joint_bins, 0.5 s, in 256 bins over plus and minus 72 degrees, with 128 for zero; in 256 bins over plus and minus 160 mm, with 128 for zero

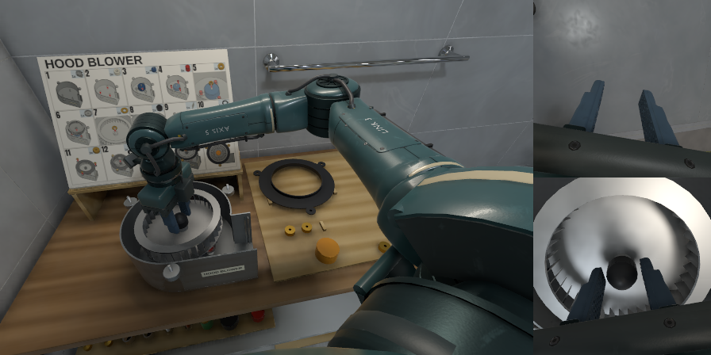R joints 90 33 -96 94 -91 83 -156, 484 -127 903, 1 0 -100, 60 -80 0, 41. L joints -11 31 -90 30 -67 16 -150, -144 375 396, -42 -10 -90, -75 59 29, 41. Torso joints 374. Base. Head -40 40. Camera 95 -54 1312, 59 -49 -64, -64 -77 0

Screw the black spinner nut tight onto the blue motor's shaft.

128 128 128 128 128 128 114 94 128 128 128 128 128 128 128 95 128 128 128 128 128 128
